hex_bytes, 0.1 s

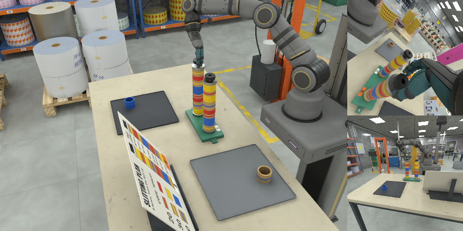R 73 570 1163, 0 100 0, 9 0 -100, 53, tips 12 6 105, 18 71 105, 3 72 105. Base. Camera 1646, -3 59 81, 100 5 0

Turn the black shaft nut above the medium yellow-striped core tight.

8037FA8048137FF75B7BB7F37B980080080D8008007E1800800800800
